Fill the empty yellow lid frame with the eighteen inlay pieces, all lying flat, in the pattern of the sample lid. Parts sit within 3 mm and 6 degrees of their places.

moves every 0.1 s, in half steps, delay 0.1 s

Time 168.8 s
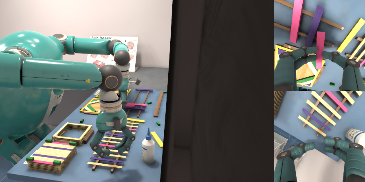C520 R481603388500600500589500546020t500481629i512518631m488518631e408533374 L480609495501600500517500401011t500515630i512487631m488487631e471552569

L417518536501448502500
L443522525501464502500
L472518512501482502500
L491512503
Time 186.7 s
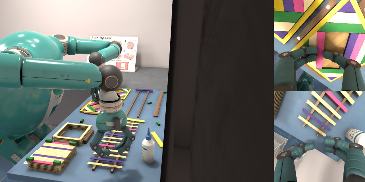C520 R481603388500600500589500546020t500481629i512518631m488518631e408533374 L449617521500600500554500416014t500517630i512486631m488486631e466558594

Lt500502500
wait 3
L503496501
L512486509500504500500
L526476520500508500500i500499500m500499500
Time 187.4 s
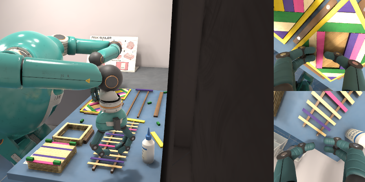C520 R481603388500600500589500546020t500481629i512518631m488518631e408533374 L449617521500600500554500416020t500520630i512483631m488483631e466558594

L555472542500518500500t500499500
L584474561500530500500
L597482574500534500500
L599488575500536500500
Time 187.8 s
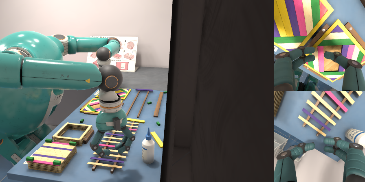C520 R481603388500600500589500546020t500481629i512518631m488518631e408533374 L460611530500600500542500409020t500520630i512482631m488482631e462553604

L599492575500536500500
L599494573502536499500
L599498573501536497500e482486526
L599502573499536498500
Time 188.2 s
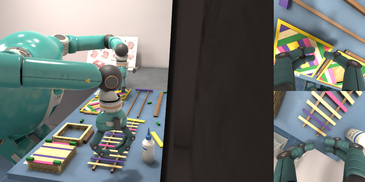C520 R481603388500600500589500546020t500481629i512518631m488518631e408533374 L482609546499600500518500402020t500519630i512482631m488482631e456550615

L602504576499536498500
L597506574502536499500
L579508561502530499500
L561510544501524497500
